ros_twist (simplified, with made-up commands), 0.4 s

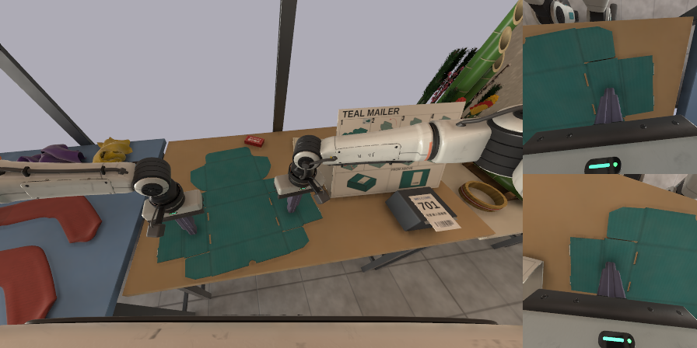R 437 -101 15, 2 1 -100, -25 97 1, 0. L 362 214 15, 0 0 -100, -25 97 0, 0. Base. Head 0 50. Camera 145 0 541, 64 0 -76, 0 -100 0

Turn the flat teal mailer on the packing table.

right_twist: {linear: {x: -0.069, y: -0.072, z: 0.000}, angular: {x: -0.01, y: 0.02, z: -0.32}}
right_gripper: {position: 0.000}
left_twist: {linear: {x: 0.047, y: -0.052, z: 0.000}, angular: {x: 0.01, y: -0.01, z: -0.30}}
left_gripper: {position: 0.000}
cmd_vel: {linear: {x: 0.000, y: 0.000}, angular: {z: 0.000}}
head: {pan: 0.00, tilt: 0.00}
